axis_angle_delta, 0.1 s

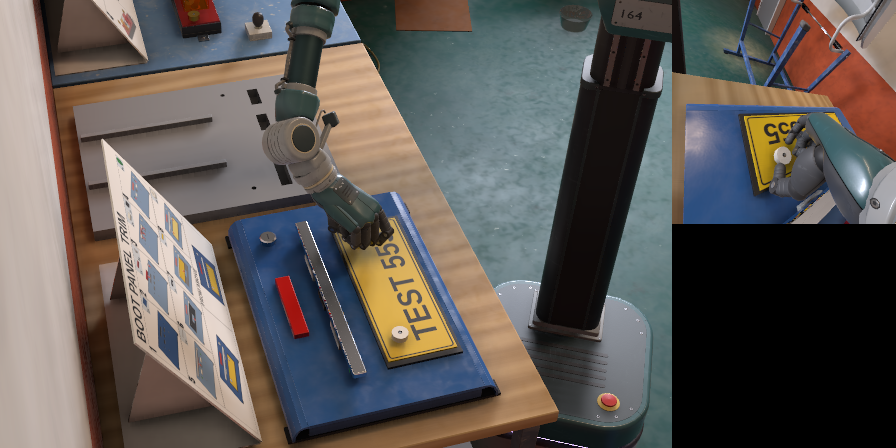R 382 -389 49, -4 4 -100, 19 98 3, 19, tips 17 23 107, 17 71 108, 7 44 74, -10 40 66, -21 39 60. Base. Camera 1623 -111 1271, -71 -18 -68, -26 97 1

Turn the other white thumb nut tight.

position: 0.0 0.0 -0.1; gripper: 1.8; thumb: 0.0 0.2 0.0; index: 0.0 -0.2 0.0; middle: 0.0 0.0 0.0; ring: 0.0 0.0 -0.1; little: 0.0 0.0 0.0
base: 0.0 0.0 0.0
